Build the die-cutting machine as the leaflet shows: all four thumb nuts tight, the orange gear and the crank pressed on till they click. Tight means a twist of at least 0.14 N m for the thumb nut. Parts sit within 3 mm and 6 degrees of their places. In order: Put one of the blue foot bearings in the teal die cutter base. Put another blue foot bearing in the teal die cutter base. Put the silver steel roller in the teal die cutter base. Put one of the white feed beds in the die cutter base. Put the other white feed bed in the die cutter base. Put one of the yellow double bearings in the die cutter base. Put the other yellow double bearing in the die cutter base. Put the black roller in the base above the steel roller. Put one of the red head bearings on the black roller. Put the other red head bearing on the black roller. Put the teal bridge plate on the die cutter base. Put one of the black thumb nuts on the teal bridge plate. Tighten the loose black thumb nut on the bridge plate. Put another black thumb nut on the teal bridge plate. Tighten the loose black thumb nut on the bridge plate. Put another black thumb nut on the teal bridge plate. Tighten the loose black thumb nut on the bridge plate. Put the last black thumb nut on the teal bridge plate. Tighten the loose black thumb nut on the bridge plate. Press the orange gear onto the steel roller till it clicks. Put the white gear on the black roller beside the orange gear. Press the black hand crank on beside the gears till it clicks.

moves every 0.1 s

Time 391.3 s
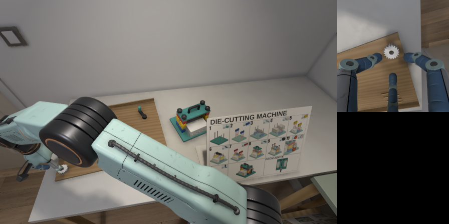C548 R383661324499600507419495559048t500468647i528516647m472516647e459564295 E461548

hold
hold
hold
hold
R502508501
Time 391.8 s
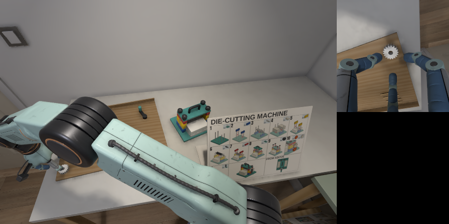C548 R382660324499600507419495559048t500468647i528516647m472516647e459564294 E461548

R504517501500499500500
R503524501
R502527500
R500523500
R500516500
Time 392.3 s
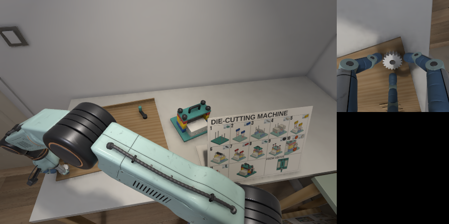C548 R384672325499600507419495558048t500468647i528516647m472516647e457569296 E461548

R500508500500500500500
hold
hold
Rt500505500i495497500m505497500
R500502500
